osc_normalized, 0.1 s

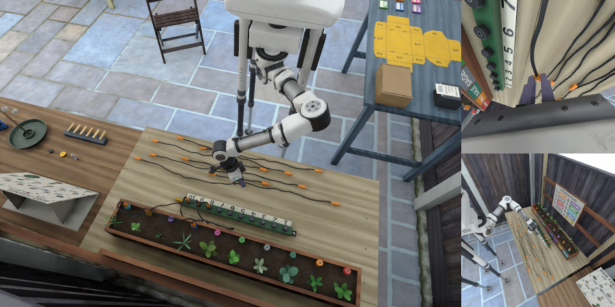R 685 5 88, 8 42 -90, -82 -49 -30, 12. Base. Camera 1146 114 1151, -48 -16 -86, -29 96 -2

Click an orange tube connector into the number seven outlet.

[0.020, -0.022, 0.017, -0.070, -0.073, 0.060, 1.00, 0.000, 0.000, 0.000]
